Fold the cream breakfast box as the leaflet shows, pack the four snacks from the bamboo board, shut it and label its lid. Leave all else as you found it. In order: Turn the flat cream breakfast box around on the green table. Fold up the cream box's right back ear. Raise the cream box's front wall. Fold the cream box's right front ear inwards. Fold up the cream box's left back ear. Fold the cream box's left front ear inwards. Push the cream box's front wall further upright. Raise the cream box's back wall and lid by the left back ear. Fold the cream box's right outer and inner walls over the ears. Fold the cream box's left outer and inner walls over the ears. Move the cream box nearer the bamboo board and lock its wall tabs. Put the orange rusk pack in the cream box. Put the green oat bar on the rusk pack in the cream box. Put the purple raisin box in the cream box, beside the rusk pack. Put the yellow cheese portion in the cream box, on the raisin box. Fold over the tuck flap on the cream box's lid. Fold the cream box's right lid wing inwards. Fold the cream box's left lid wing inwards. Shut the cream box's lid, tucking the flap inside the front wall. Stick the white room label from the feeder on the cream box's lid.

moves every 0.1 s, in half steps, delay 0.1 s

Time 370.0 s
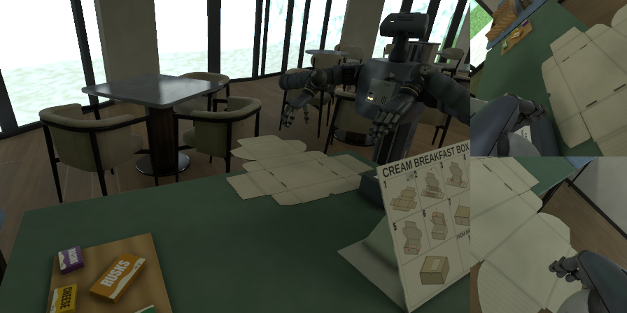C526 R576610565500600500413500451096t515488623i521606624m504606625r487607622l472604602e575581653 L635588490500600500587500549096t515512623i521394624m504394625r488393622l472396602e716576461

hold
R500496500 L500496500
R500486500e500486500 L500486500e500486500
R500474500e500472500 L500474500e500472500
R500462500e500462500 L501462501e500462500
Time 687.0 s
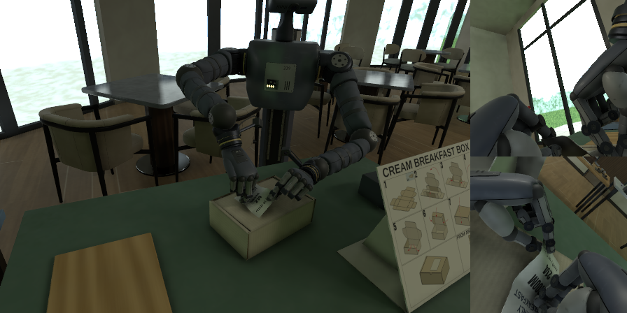C526 R510609412500600500549500413000t514542622i524548625m505549625r490542560l479540555e463551503 L527605403431548446507579561000t518457623i521448626m506455562r490457556l478458551e622602496

Lt500501500i500498500
Lt501502500i501497500
Rt500501500 L501502499t501504500i501496500
L503502497t501509500i500491500m500501503r500501502l500501501
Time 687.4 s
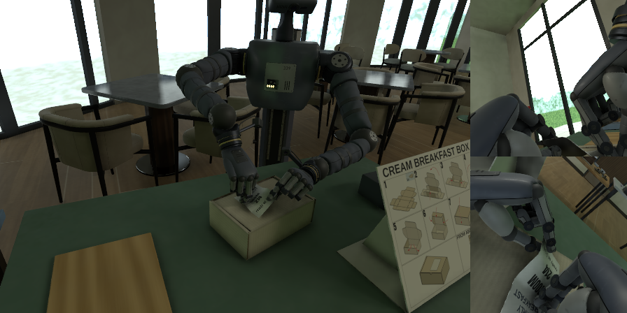C526 R510609412500600499549499413000t514541622i524547625m505549625r490542560l479540555e462551503 L527605403431548446507579561000t517460624i521445626m506455562r490457556l478458551e622602496

Rm500500501 L510500496t499512501i498491500m500501507r500503503l500501504
L517500495t498512500i496494499m500501509r500502506l500501503
L522498494t498509500i497497500r500501504l501501505
L523498495t498506500i497499500m500500505r500500503l500500503
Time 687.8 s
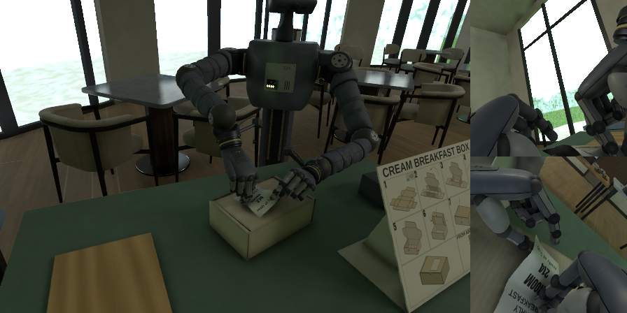C526 R510610411500600499549499413000t514541622i524548625m505548625r490542560l479540555e463551503 L530604402431548446507579561010t516472624i518437625m506457570r490460561l478460554e624601496

Rm500501500 L527492494i498500500r500500502l500500503
R496516501 L534486493t497500500i498500500r500500502l500500502
L536474492t499496500m500500501r500500502
L533472492t500494500r500500502
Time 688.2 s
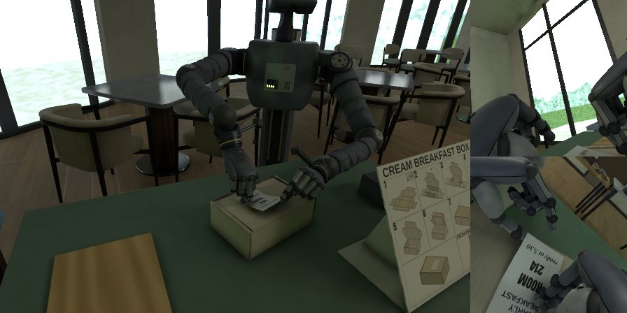C526 R510610411500600499549499413000t514541622i524548625m505549625r490542560l479540555e463551503 L536602402431548446506579561015t514476624i516436626m506457574r490460563l478460558e630598496

L520480495r500500502l501500501
Rt500501500m501499500 L506494497
Ri501502500 Ll500501501
Lt500499500
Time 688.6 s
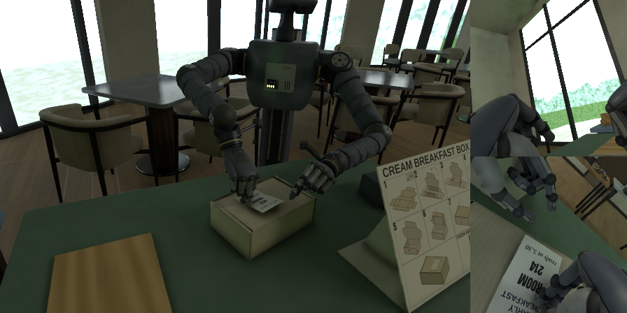C526 R510610411501600499549499413000t514541622i524548625m505549625r490542560l479540555e463551503 L540598401431548446506579561009t515471624i516436626m506457574r490460566l479460559e634596495

hold
hold
Ri500502501 Ll501500500
L496502498
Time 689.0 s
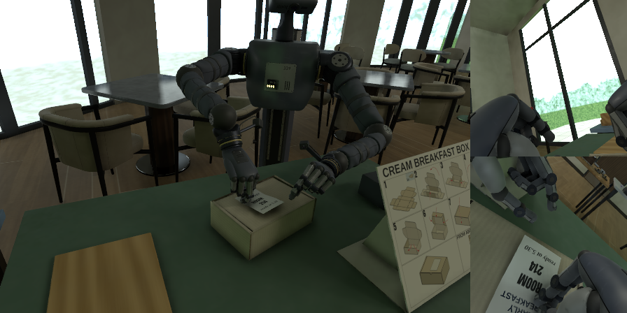C526 R510610411500600499549499413000t514541622i524548625m506549625r490542560l479540555e463551503 L540598401431548446506579561008t515470624i516436626m506457574r490460566l478461560e634596495

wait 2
L500502497
hold
R494508503499500499500 L508486509
R493492507494500497500 L524458527
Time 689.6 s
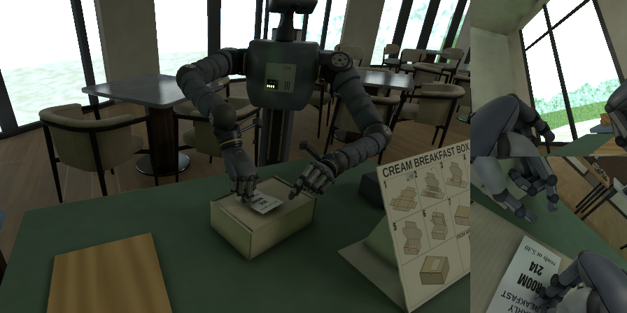C526 R510610412501600499549499413000t514541622i524549625m506549625r490542560l479540555e462551503 L539598401431548446506579561008t515470624i516436626m506457574r490460566l479461560e635595494

R489486515487500495500 L536442543499502496500
R492490527482500492500i500499500e445492529 L540444556496508493500
R494506529485498492500e454500526 L541450566493516490500
R496520517e478508515 L541460571491524484500
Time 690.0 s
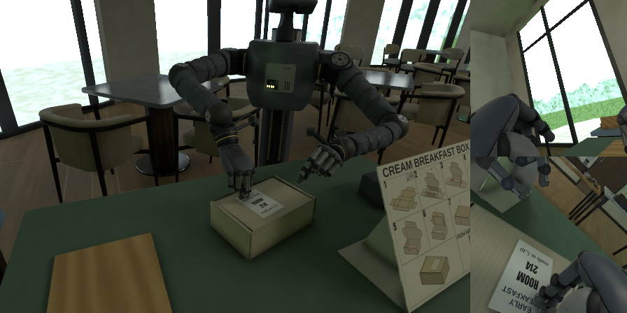C526 R508608415505599490549488414000t514541622i524549625m506549625r490542560l479540555e452550509 L547587411430549447511580559008t515470624i516436626m506457574r490460566l479461560e652582496

R500524503499500499500i499499500e497510503 L539468573488530478500
R501516499 L539470573485532478500
R500508500t501514495i497493497m499494497r500500501 L533474562489526483500
R500494500t504527487i496486493m499488492r500500499l500500499 L521484541495518488500
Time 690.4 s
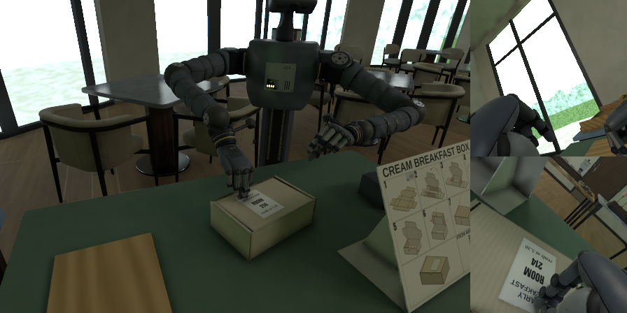C526 R508610416507599487549485414000t514541622i524549625m506549625r490542560l479540555e451551509 L556580427429555457534581547008t515470624i516436626m506457574r490460566l479461560e665572503

R511486509501500499500t505534481i495484491m499484489r500501498l500501498 L509492519497510494500
R530482521t506533482i497484491 L501498507
R540494529r500501497l500501498 L500500503499502499500
R533508524l500501498
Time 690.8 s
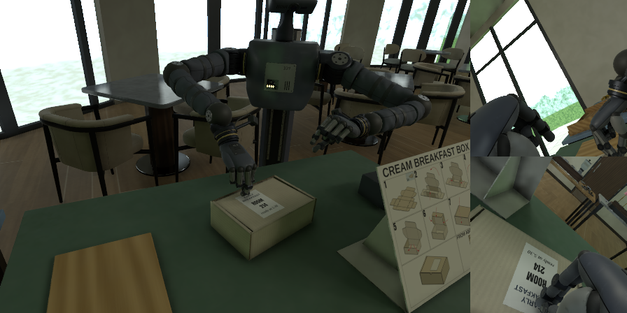C526 R513607419507599488549486414000t514546621i522548625m506549625r490542559l478541553e451548509 L557578431428557460540581543008t515470624i516436626m506457574r490460566l479461560e667571505

R518518514r500501498
R507524505t506530483i496483491 L499500499
R501518501
R500512503t505523488i497487494m499488493r499501498l500501498
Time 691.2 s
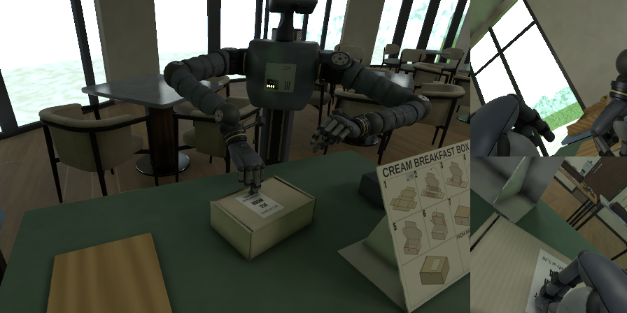C526 R516610421507599487549485414000t514547621i523548625m506549624r490543556l478542551e451550509 L557578431428557460541581543008t515470624i516436626m506457574r490460566l479461560e667571505

R501502499t503515492i498492496m499491495
R504488496t502507496i500496498m499496498r500501498
R512482484t500498500i501499500m499500500r500501498l500501498
R523488468t500495501i501501501m501501501r500499500l500499501e535494479
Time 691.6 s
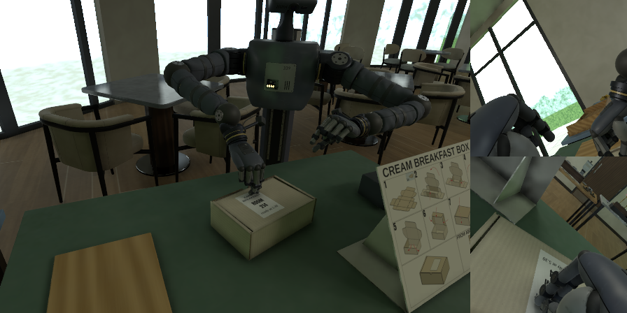C526 R517609421507599488549486414000t514547621i524549625m504549625r490544554l478543549e452549508 L557578431428557460541581543008t515470624i516436626m506457574r490460566l479461560e667571505

R525506469r500499503l501498503
R514520482r500498504l501498504 L500500500
R504524496i500499500r500499504l501498504
R496518501r500499503
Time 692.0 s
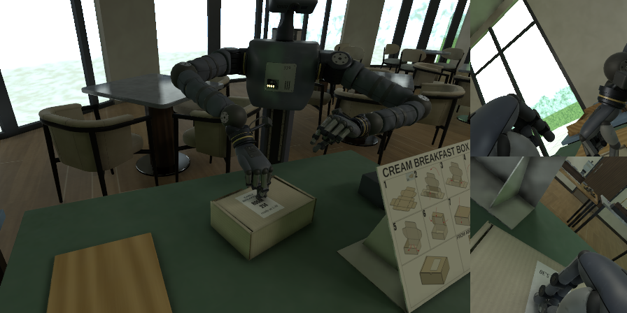C526 R521610416507599488549486414000t515543622i525550626m505549625r490542557l478541552e458550505 L558578431428557460540581543008t515470624i516436626m506457574r490460566l479461560e667571505

R497512503t500506498i499496499m500498499l501499502
R496500501t502520491i496489495m499491495
R493488493t504531482i494483491m499484490r500500499l500501499
R487478480t505530482i494484491r500501498l500501498
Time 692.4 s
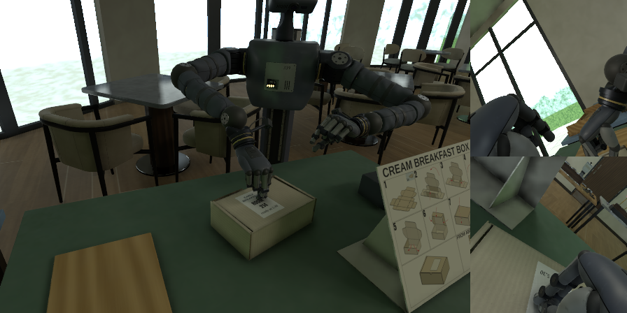C526 R520609415507599488549486414000t514550620i524548625m503546623r490542560l479540554e458550505 L557578431428557460541581543008t515470624i516436626m506457574r490460566l479461560e667571505

R482480465t505525485r500501497
R479494454i496484492l500501498
R483510458t504524486i495483491m498487491r500501498
R491522478
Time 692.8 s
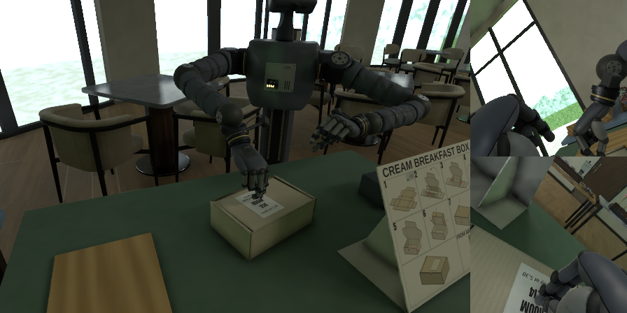C526 R517607408507599488549486414000t516552619i523549625m506546623r490543557l478541552e463552503 L557578431428557460541581543008t515470624i516436626m506457574r490460566l479461560e667571505

R496524496t502517490i496486494m498490494r500501498l500501498
R499520501t500509494i498491497m498494497r500501498
Rt499502498i500495499m498498500r499501498l500501498
R499510499t498493501i501499500m499502502r499501498l500501498
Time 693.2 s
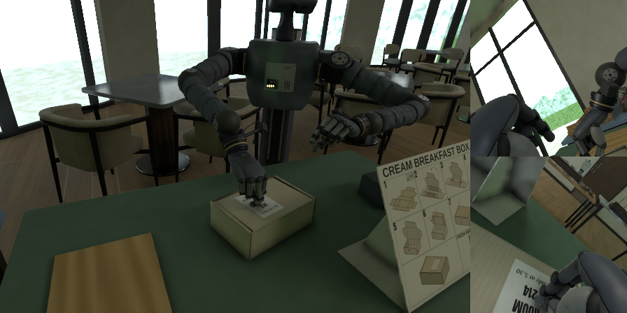C526 R516609406508599487549485414000t515552619i525549625m504546623r490544555l478543550e464555503 L557578432428557460541581543008t515470624i516436626m506457574r490460566l479461560e667571505

R504498502t498491502i500502501m502504503r499500500l500500501
R508482506m501504502r500499503l501498503e499478496
R524476511i501502501r500498504l501498504
R544484522r501498504l501498504
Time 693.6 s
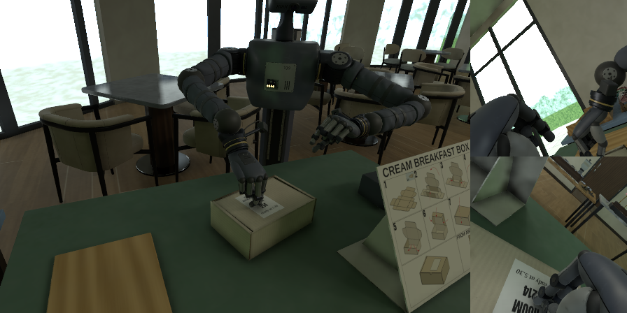C526 R517607407507599488549486414000t515549619i525549625m505546624r489543556l478542551e464551502 L557578431428557460541581543008t515470624i516436626m506457574r490460566l479461560e667571505

R548502523t497493501r500499503
R529516514
R508524503l501500501
R500526500t496494502i500501500m499504502
